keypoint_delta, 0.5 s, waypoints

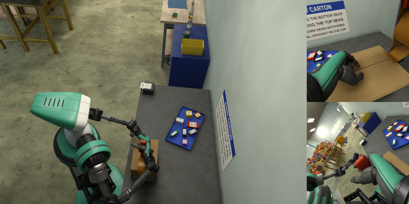R -79 1231 704, -86 16 49, 51 24 83, 0, tips 17 22 128, 19 35 75, 5 33 74, -8 27 72, -24 26 70. L -20 1462 769, -3 87 -50, -100 2 9, 8, tips 18 -30 122, 17 -64 124, 6 -43 72, -10 -41 65, -22 -39 58. Base. Camera 2457, 2 76 65, 100 -3 0

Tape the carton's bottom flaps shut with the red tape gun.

R505501540499510494499514493t500509499i500500495m500501494r500501496l498499490 L500511500486500502510501500t497508502i499494501m500500500r500500500l500500499 B500500500
